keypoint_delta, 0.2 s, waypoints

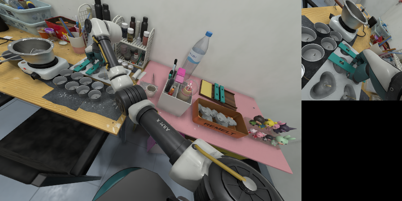R -232 396 516, 1 100 5, -97 0 24, 12, tips 15 28 124, 15 64 126, 7 44 65, -10 42 58, -22 41 52. Base. Head -38 36. Camera 429, 17 78 61, 98 -22 0

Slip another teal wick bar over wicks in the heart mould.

R500506500488500504511500499t501507498i501492498m500500500r500499500l501500500 B500500500
